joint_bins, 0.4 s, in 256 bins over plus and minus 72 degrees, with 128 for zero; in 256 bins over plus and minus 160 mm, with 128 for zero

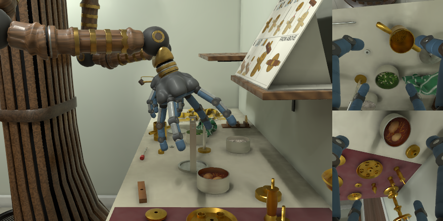R joints -78 -40 60 112 16 -72 46, 559 -400 976, 40 -13 -91, 86 -28 42, 195, tips 0 -110 179, 109 0 179, 0 109 179, -109 0 179. L joints -21 -17 4 116 1 -96 -28, 410 152 927, 6 -1 -100, -71 71 -4, 143, tips 0 85 179, 76 0 179, 0 -77 179, -77 0 179. Torso joints 648. Camera 588 -1237 1209, -13 97 -19, 99 13 -2

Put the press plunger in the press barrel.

128 128 128 128 128 128 128 255 128 128 128 128 128 128 128 128 128 128 128 128 126 134 125 126 124 128 132 146 128 119 128 117 128 128 128 139 128 139 128 128 128
